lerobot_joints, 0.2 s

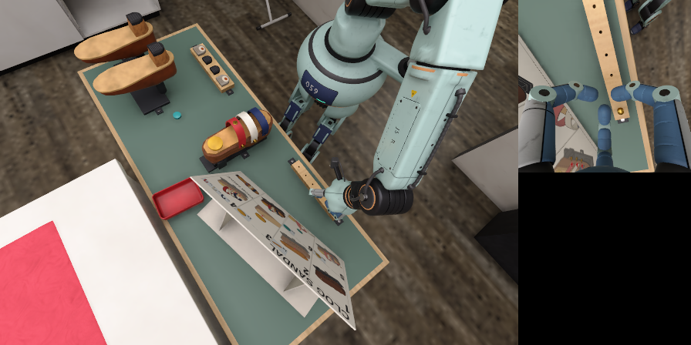R joints -35 45 93 -14 52 -76, 414 253 70, -10 -25 -96, -52 84 -16, 20, tips 0 -18 132, 16 9 133, -16 9 133. Torso joints 315. Base. Camera 708 186 746, -31 -18 -94, -65 75 7
{"j1.pos": -35.0, "j2.pos": 45.1, "j3.pos": 93.2, "j4.pos": -13.8, "j5.pos": 52.2, "j6.pos": -75.5, "grip.pos": 14, "thumb_x.pos": 0.0, "thumb_y.pos": -18.1, "thumb_z.pos": 132.4, "index_x.pos": 15.7, "index_y.pos": 8.8, "index_z.pos": 132.8, "middle_x.pos": -15.7, "middle_y.pos": 8.9, "middle_z.pos": 132.9, "t1.pos": 315.0, "forward.pos": 0.0, "left.pos": 0.0, "turn_left.pos": 0.0}

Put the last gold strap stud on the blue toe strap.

{"j1.pos": -35.8, "j2.pos": 42.6, "j3.pos": 98.8, "j4.pos": -6.7, "j5.pos": 37.2, "j6.pos": -75.5, "grip.pos": 14, "thumb_x.pos": 0.0, "thumb_y.pos": -18.1, "thumb_z.pos": 132.8, "index_x.pos": 15.9, "index_y.pos": 8.9, "index_z.pos": 132.8, "middle_x.pos": -15.3, "middle_y.pos": 8.8, "middle_z.pos": 132.7, "t1.pos": 315.0, "forward.pos": 0.0, "left.pos": -0.2, "turn_left.pos": 0.0}
